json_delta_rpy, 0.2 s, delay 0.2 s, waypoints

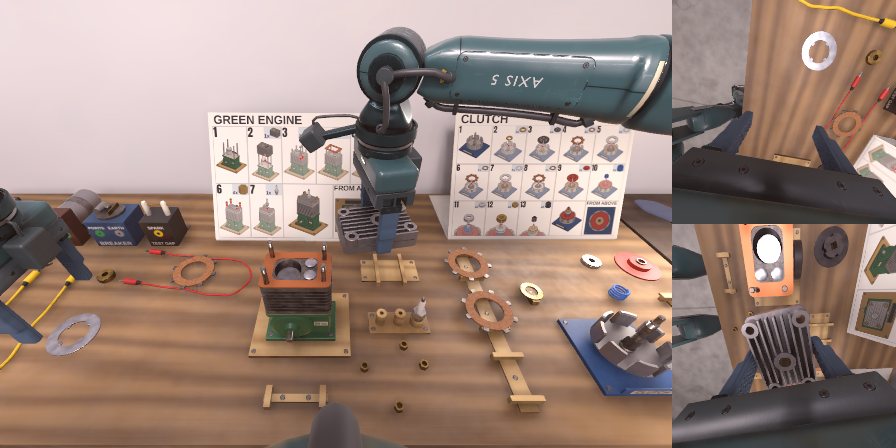R 443 -58 229, 0 0 -100, 98 18 0, 72. L 346 361 185, 0 0 -100, 100 -1 0, 84. Base. Head 0 40. Camera 115 0 507, 77 0 -64, 0 -100 0

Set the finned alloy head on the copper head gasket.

{"right": {"position": {"x": -14.6, "y": 79.3, "z": -4.3}, "rotation": {"roll": 0.2, "pitch": -0.4, "yaw": -8.8}, "grip": 0.56}, "left": {"position": {"x": 0.5, "y": -0.6, "z": 0.5}, "rotation": {"roll": 0.0, "pitch": -0.1, "yaw": 0.3}}, "base": {"forward": -0.7, "left": -0.1, "turn_left": 0.0}, "head": {"pan": -0.2, "tilt": 0.0}}
